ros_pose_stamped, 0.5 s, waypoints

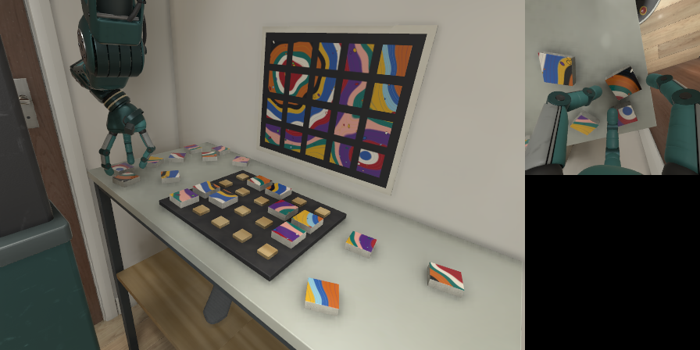R 200 375 890, 0 0 -100, -65 76 0, 63, tips 0 -27 152, 55 32 153, -24 14 153. Base. Camera -110 -359 1194, 70 59 -41, 66 -75 6
pose: {position: {x: 0.1997, y: 0.3755, z: 0.8904}, orientation: {x: -0.347, y: 0.938, z: 0.001, w: 0.001}}
gripper: {position: 0.0625}
thumb: {thumb_x: 0.0000, thumb_y: -0.0271, thumb_z: 0.1524}
index: {index_x: 0.0554, index_y: 0.0320, index_z: 0.1530}
middle: {middle_x: -0.0239, middle_y: 0.0138, middle_z: 0.1526}
base: {forward: 0.0000, left: 0.0000, turn_left: 0.000}

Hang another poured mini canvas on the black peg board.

pose: {position: {x: 0.2003, y: 0.3768, z: 0.8680}, orientation: {x: -0.352, y: 0.936, z: 0.001, w: 0.000}}
gripper: {position: 0.0629}
thumb: {thumb_x: 0.0000, thumb_y: -0.0269, thumb_z: 0.1518}
index: {index_x: 0.0561, index_y: 0.0329, index_z: 0.1523}
middle: {middle_x: -0.0237, middle_y: 0.0139, middle_z: 0.1526}
